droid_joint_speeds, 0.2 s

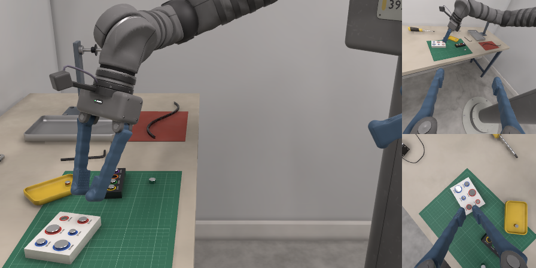R joints 58 42 -61 91 -152 88 4, 663 -240 66, 41 9 -91, 23 -97 0, 18. L joints 15 41 -7 133 -116 94 -53, 397 109 223, 14 -85 -51, -97 -21 9, 124. Camera 947 347 409, -62 -69 -37, -75 67 0

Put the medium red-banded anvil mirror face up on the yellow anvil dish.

[0.03, 0.00, -0.06, -0.04, 0.04, -0.06, 0.03, 0.85, 0.00, 0.00, 0.00, 0.00, 0.00, 0.00, 0.00, 0.00]
